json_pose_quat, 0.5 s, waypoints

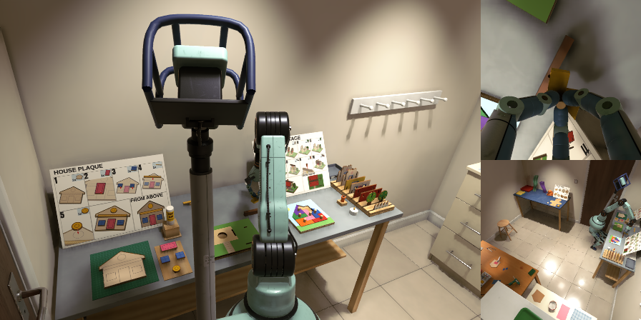R 442 -140 87, 1 1 -100, 100 9 1, 7, tips 0 -11 145, 9 6 146, -11 6 145. Base. Camera -640 329 893, 83 -29 -47, -30 -95 6
{"arm": {"position": [0.442, -0.140, 0.087], "rotation": [0.000, -0.676, -0.737, -0.005], "gripper": 0.007, "thumb": [0.000, -0.011, 0.145], "index": [0.009, 0.006, 0.146], "middle": [-0.011, 0.006, 0.145]}, "base": [0.000, 0.000, 0.000]}

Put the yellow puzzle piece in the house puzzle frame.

{"arm": {"position": [0.402, -0.268, 0.086], "rotation": [0.004, -0.366, -0.931, 0.000], "gripper": 0.000, "thumb": [0.000, -0.003, 0.142], "index": [-0.001, 0.001, 0.141], "middle": [-0.001, 0.000, 0.140]}}
